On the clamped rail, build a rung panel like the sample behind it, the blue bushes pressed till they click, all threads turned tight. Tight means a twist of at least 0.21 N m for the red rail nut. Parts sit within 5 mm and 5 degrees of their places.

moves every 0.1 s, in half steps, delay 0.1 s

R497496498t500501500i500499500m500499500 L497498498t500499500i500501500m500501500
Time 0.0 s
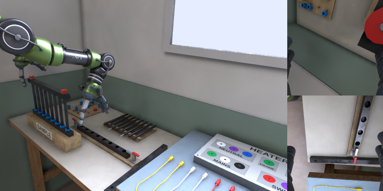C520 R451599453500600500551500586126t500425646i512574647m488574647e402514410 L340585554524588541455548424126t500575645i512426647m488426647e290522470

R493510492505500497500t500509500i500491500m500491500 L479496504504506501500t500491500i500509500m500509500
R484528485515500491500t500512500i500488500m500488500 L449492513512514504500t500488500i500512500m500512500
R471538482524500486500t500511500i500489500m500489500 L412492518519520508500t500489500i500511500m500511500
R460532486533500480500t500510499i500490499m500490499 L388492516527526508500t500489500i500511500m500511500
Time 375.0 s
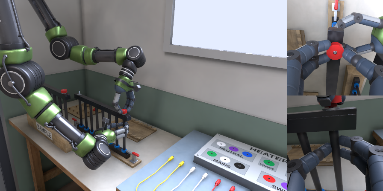C520 R482612458557500582582500443008t500488645i512512645m488512645e409545404 L483593459500600500433500426017t500520644i512485646m488486646e411533495

L497496500500412500500t500502500i500498500m500498500
L496498502498382499500t500502500i500498500m500498500
L496498502498372499500
L496498502498368499500
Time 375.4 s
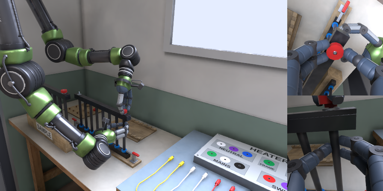C520 R482612458557500582582500443008t500488645i512512645m488512645e409545404 L483593459500600501480501402022t500522644i512482646m488483646e404537498

L497498500498368499500
L497498500498368499500
L498498499498376499500
L498498499500414497500
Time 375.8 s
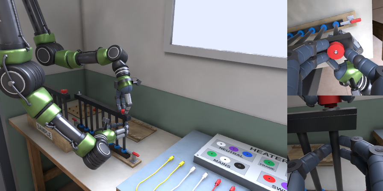C520 R482612458557500582582500443008t500488645i512512645m488512645e410545404 L482593460499600500558501419023t500523644i512482646m488483646e392542500

L498498499500458497500
hold
hold
hold
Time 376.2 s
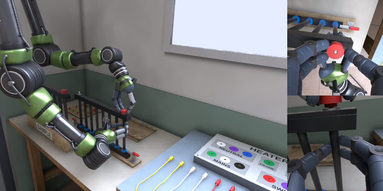C520 R482612458557500582582500443008t500488645i512513645m488512645e410545404 L483593459500600500579500438023t500523644i512482646m488482646e388543500

Lt500499502i500503501m500503501
Lt500498501i500499500m500499500
L498500499t500493498i500506498m500506498
Lt500484493i500513495m500513495
Lt500478490i500518493m500518493
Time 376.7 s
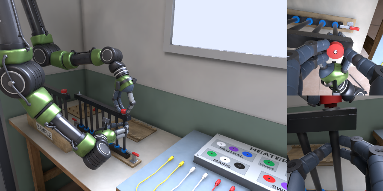C520 R482612458557500582582500443008t500488645i512513645m488512645e410545404 L483593459500600500578500438020t500521645i512484646m488484646e388543500

hold
L497500500500506500500t500479491i500518493m500517493
L497500500500544500500
L496500502500588500500
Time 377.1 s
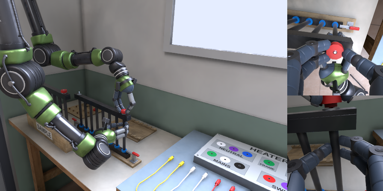C520 R482612458557500582582500443008t500488645i512512645m488512645e410545404 L483593459500600500577500436017t500519644i512485645m488486645e388543500

L499500502500620500500
L500500500498630499500
L500500500497632500500
L500500500497632500500
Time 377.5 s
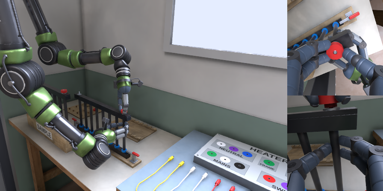C520 R482612458557500582582500443008t500488645i512512645m488512645e410545404 L483593459500600501516501401016t500519644i512485645m488486645e395540499

L498500499499632502500
L498498499500624500500
L497498498499586502500
L497498500499542502500
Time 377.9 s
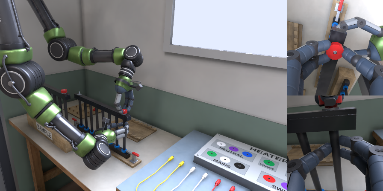C520 R482612458558500582582500442008t500488645i512513645m488512645e410545404 L483593459500600500441500419016t500519644i512485646m488486645e408535496

hold
L497498500500502500500
L497498500
hold
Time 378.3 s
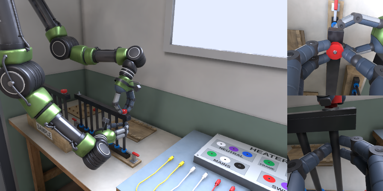C520 R482612458558500582582500442008t500488645i512513645m488512645e409545404 L483593459500600500433500426016t500519644i512485646m488486645e411533495

Lt500484494i500514495m500513495
Lt500495499i500505499m500504499
L497498500500494500500t500501500i500499500m500499500
L497498500500456500500t500502500i500498500m500498500
L497498500500412500500i500498500
L496498502500380500500
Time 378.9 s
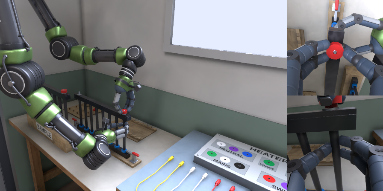C520 R482612458558500582582500442008t500488645i512513645m488512645e410545404 L483593459500600500439500421021t500521644i512483646m488484646e410534496

Rt500522489i500483493 L496498502498370499500t500501500
L496498502498368499500i500500499
L497498500498368499500
L497498500498368499500t500499500
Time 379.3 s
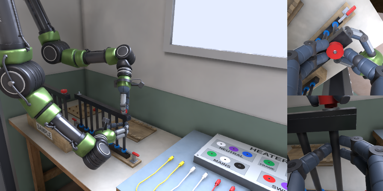C520 R482612458557500582582500443008t500488645i512513645m488513645e410545404 L483593459499600501511501401023t500522644i512482646m488483646e398540499

L498498499500376497500t500498499
L498498499500416497500
L498498499500458497500
Lt500498500
